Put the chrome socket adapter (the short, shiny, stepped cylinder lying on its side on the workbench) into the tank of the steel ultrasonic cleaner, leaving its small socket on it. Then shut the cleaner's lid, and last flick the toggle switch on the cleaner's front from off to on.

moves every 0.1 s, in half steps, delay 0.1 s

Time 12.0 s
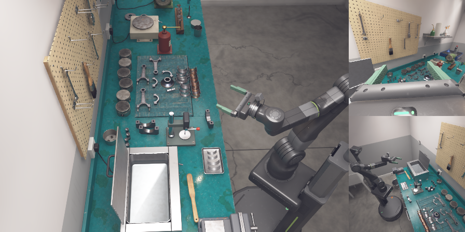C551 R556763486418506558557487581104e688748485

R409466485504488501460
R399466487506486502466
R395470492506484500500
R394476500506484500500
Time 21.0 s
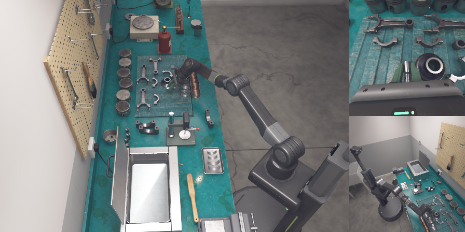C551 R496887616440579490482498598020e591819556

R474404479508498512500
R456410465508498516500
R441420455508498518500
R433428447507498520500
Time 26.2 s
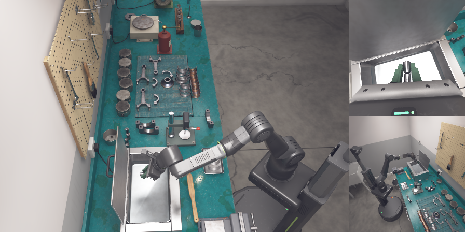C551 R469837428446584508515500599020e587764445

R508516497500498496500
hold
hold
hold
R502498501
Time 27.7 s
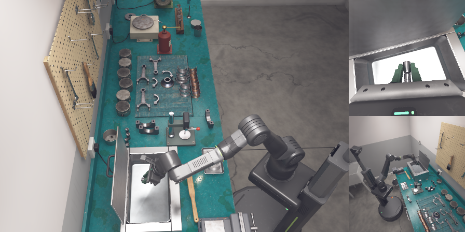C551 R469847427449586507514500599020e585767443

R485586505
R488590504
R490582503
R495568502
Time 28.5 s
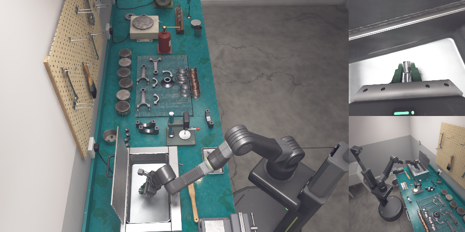C551 R464877428449586507514500599020e572780440

R502520501
R500516500
R502510501
hold
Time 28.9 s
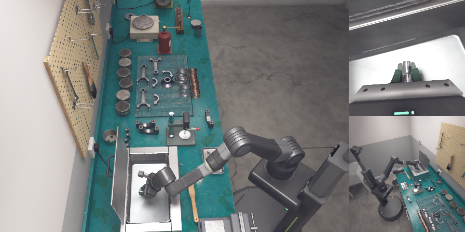C551 R463881428448585507514500599021e570782439

R502504501501500498500
hold
hold
hold
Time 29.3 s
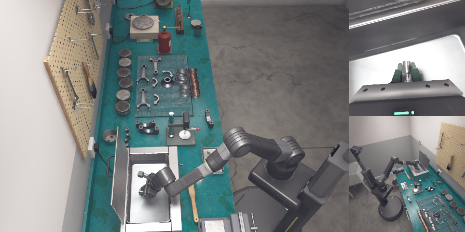C551 R463881428449586507514500599021e570782439

R502498501
hold
hold
hold
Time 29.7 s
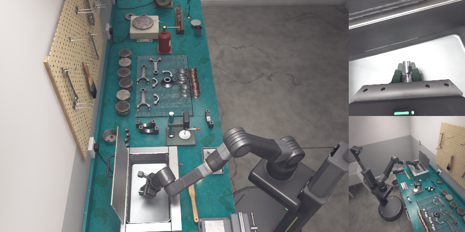C551 R463881428449586507514500599021e570782439

R502498501500500500516
hold
hold
hold
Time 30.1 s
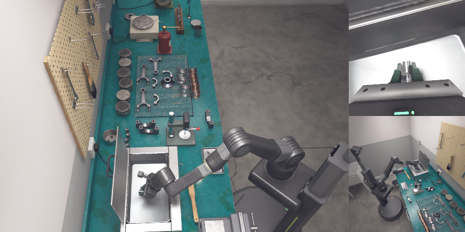C551 R463881428449586507514500599035e570782439

hold
hold
hold
hold
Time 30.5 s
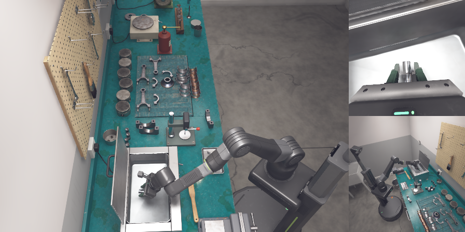C551 R463881428449586507514500599037e570782439

R506480500
R508456501
R511430500497504501500
R511410500496508500540
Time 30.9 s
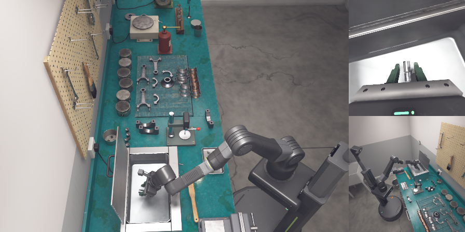C551 R464875428449586507514500599037e572780439

R511402500491516501540
R509406499486524503540
R507420499481528503540
R504434500481530503540
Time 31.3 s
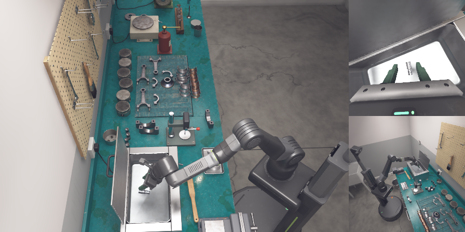C551 R466855428449585507528509596060e579771442

R502440501481532503539
R504442500480530503500
R504440501480530503500
R499440502479530504500
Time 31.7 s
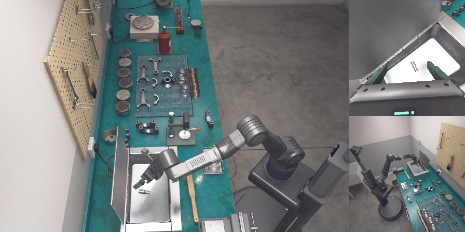C551 R466842428448585506549524584110e583768443

R496442499479530504500
R494442500479530504500
R492440499479530504500
R487440499479530504500
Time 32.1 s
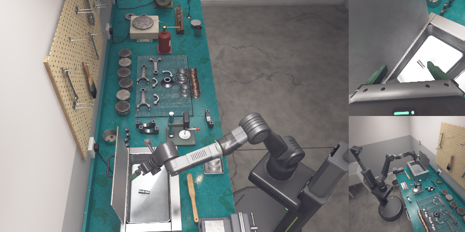C551 R465829428447585504566538565110e585765444

R483442500478528506500
R480444501478528506500
R480442501476528506500
R483440500475528507500
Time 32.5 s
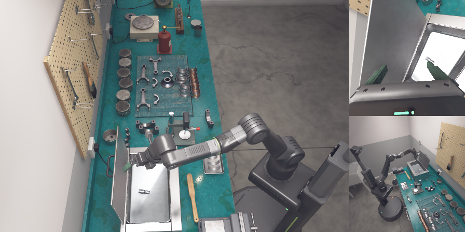C551 R461816427444583502576550542110e584766445

R484440502475526507500
R484442502476526506500
R480454503477526504500
R476470501479522504500
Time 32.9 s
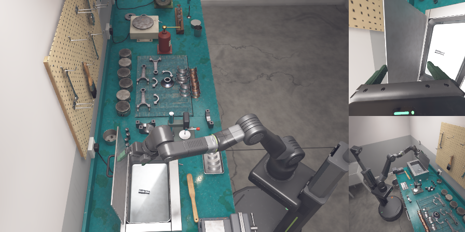C551 R456804427441580499579559515110e582768445

R467504502488512504500
R463534500496506500500
R475546498498502495500
R496538500499500491500
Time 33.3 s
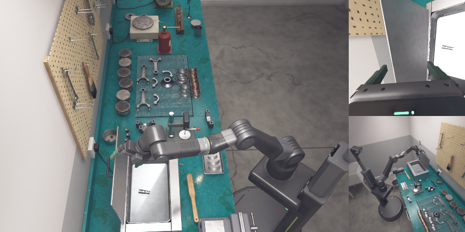C551 R448807427440580498580560503110e575775444

R516520502502500490500
R529502503502500490500
R534494501501500487500
R534494501500500485500
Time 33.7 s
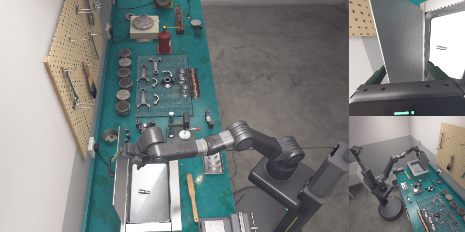C551 R452810428447585498584553503110e573777444

R532496502500500485500
R532496502501500487500
R529494503500500489500
R525494502500500489500
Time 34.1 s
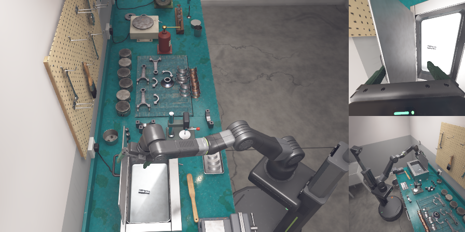C551 R458810428456590498590544503110e573777443

R516496502
hold
hold
hold
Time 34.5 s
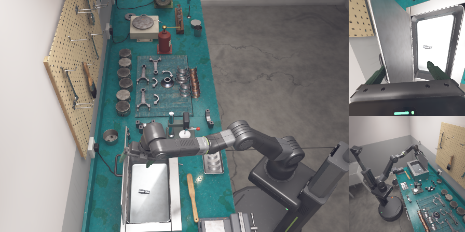C551 R460809428459591498591541503110e573777444

R500516500501500498500
R498530499
R506534500
R521524502
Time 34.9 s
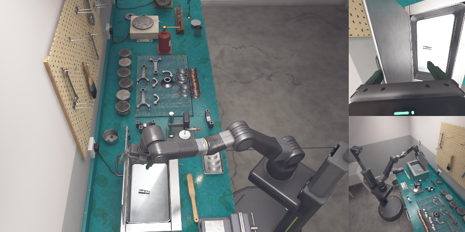C551 R460814428460592499592540503110e573778443

R540516501500500504500
R554512500499500508500
R572516503500500511500
R586526507499500513500
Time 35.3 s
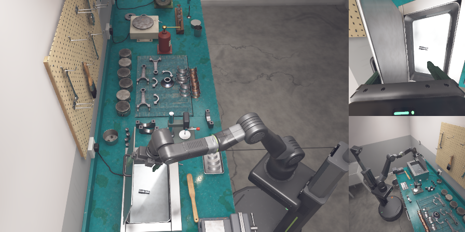C551 R468818428456590498590544503110e583767446

R590540506499500513500
R588552505499500513500
R583562503501500509500
R576568505500500506500
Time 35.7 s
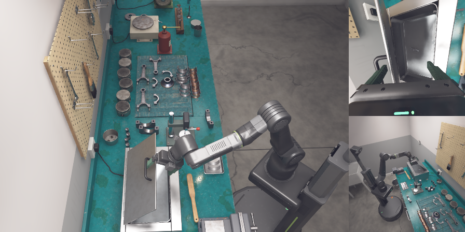C551 R487828429447585498585553503109e603753450

R568576504
R561580505
R548576504
R535568503
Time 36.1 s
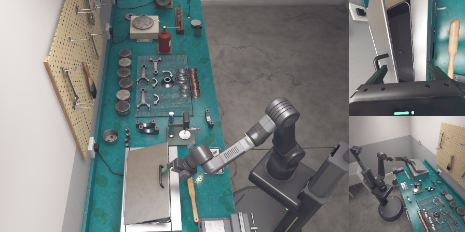C551 R502845430446584498584554503109e610750451

R525552502
R516534502
R510518502
R506508502
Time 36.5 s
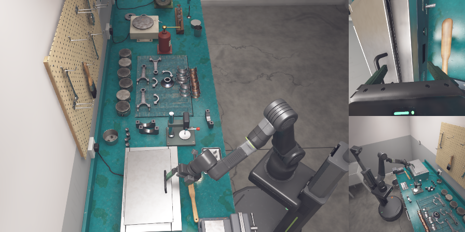C551 R506856430446584498584554503109e608751450

R502504501
R502504501
R504504501
R504502501
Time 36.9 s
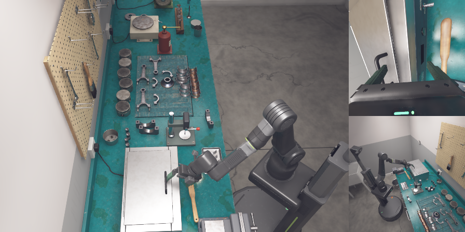C551 R507858430446584498584554503109e608751450

R502502501
R501504503
R501504503
R502504501
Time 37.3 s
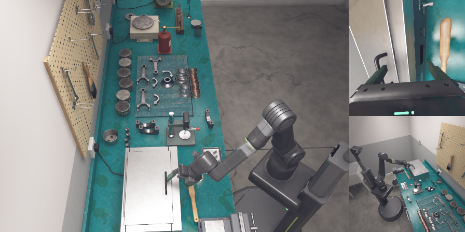C551 R507859430446584498584554503110e607751449

R504506501
R504506501
hold
hold
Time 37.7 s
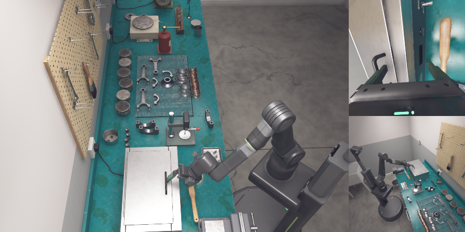C551 R507860430446584498584554503110e607752449

hold
R514484503
R527470507499500502460
R538464524497498503460
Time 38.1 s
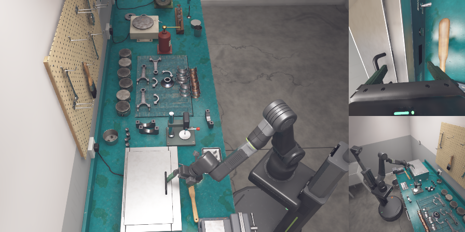C551 R509858430446584498584554503110e608751450

R543468543493498501460
R549476565490500503500
R552484579489502506460
R554490584489502511460
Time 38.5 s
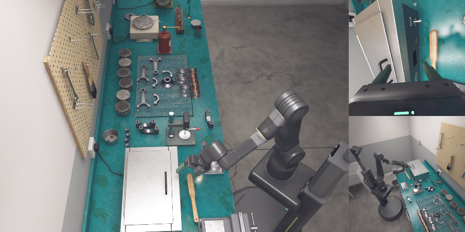C551 R519852441443582493582557500076e619745457

R552500579488502513460
R538528567490500513460
R520556551492496514460
R503558531496496511460
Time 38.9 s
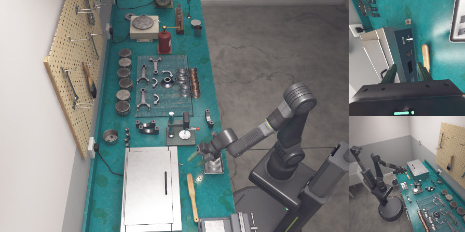C551 R528855457436575486576565495044e628743464

R491548518501498507466
R489542511504500506500
R490540509502500505500
R488552514506502507500
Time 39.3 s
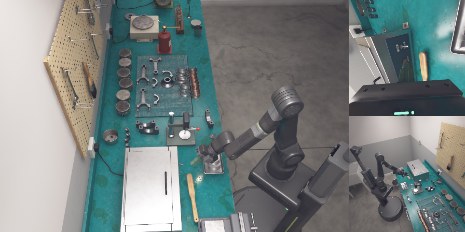C551 R526867460431571485572569496000e617746463

R487574527511504509500
R484578534514504508500
R484566534515504506500
R481546527511504504500
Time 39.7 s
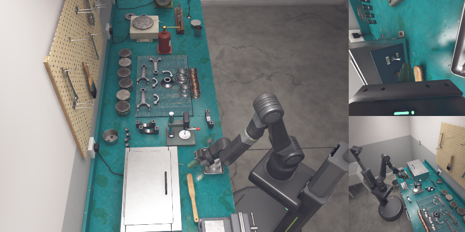C551 R523882466427568492568573501000e599753460

R474530516506504502500
R469518507504502501500
R471510501
R480504501
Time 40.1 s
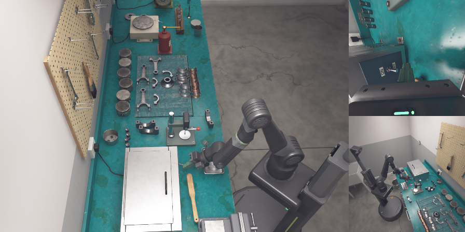C551 R516888469426567497567574503000e588760460

hold
R500498500
hold
hold
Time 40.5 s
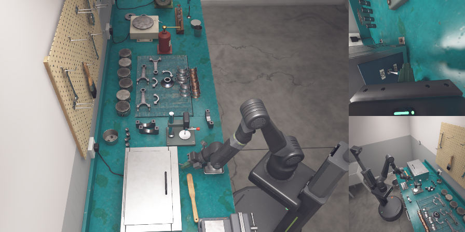C551 R514889469426567497567574503000e587761460

R502488501
R502478501
R504474501
R504474501
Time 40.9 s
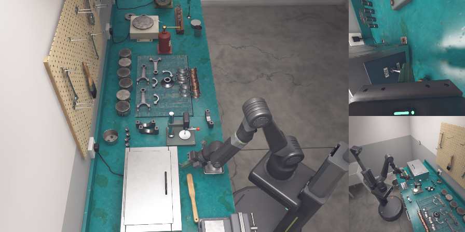C551 R515886469426567497567574503000e589760460

R500472500499500502500
R498476499
R497486501
hold
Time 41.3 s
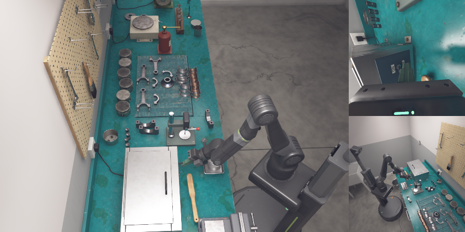C551 R515881469426567497567574503000e594756461

R502498501
hold
R504496500
R519488501
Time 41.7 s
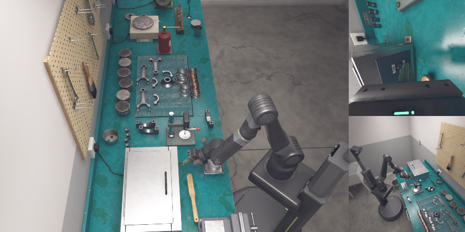C551 R515881469426567497567574503000e594756461

R538474502499500502540
R549448502498500506540
R551424503498500510540
R547408502498498514540
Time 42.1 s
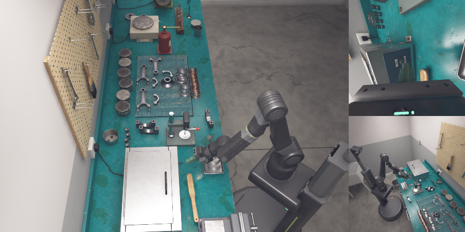C551 R522873469424565496565576502000e603751462

R540400501496498520540
R538404502496498520540
R536416502497498518540
R527438502497500514540
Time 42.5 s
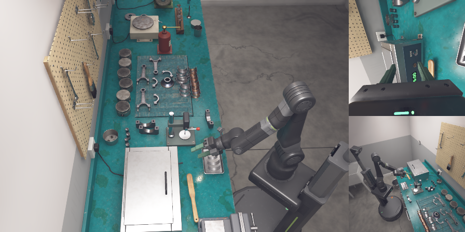C551 R532852469416553494553584501070e628743466

R519460501496500509530
R510482502
hold
hold
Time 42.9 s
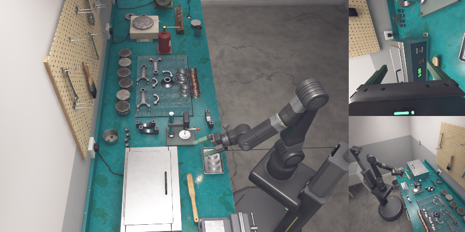C551 R535844469413548493548587500110e641741469

R500500500
hold
hold
hold
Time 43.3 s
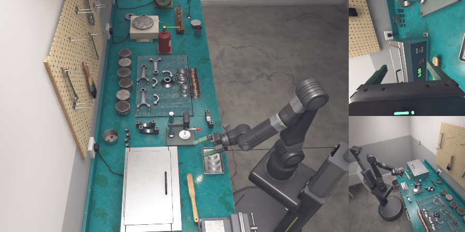C551 R535845469413548493549587500110e641741469

hold
hold
hold
hold
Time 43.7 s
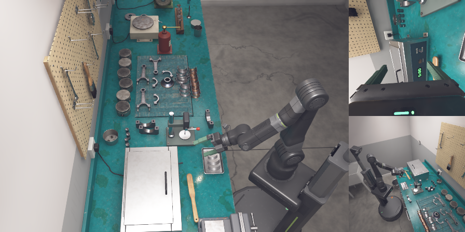C551 R535845469413548493549587500110e641741469

hold
hold
hold
hold
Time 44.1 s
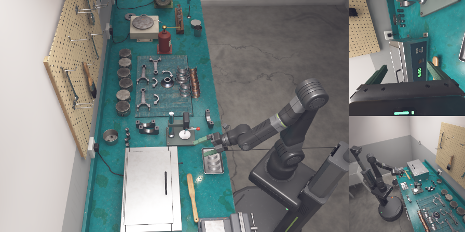C551 R535845469413548493549587500110e641741469

hold
hold
hold
hold
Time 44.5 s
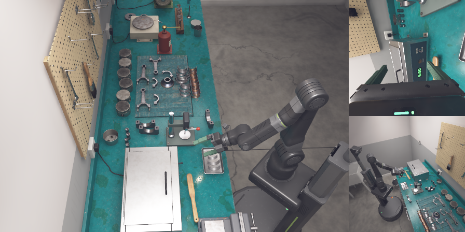C551 R535845469413548493549587500110e641741469

done
